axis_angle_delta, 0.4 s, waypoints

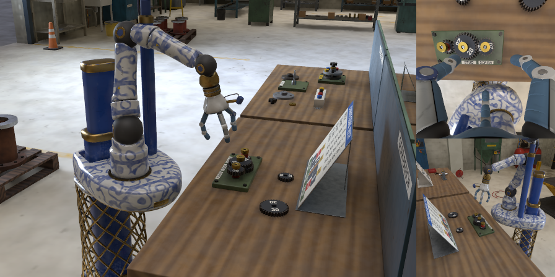R 280 263 1047, 16 19 -97, 17 -97 -17, 99, tips 0 -58 147, 50 29 147, -50 29 147. Base. Camera 1531 -663 1648, -77 53 -37, 56 83 1

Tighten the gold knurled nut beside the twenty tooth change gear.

done
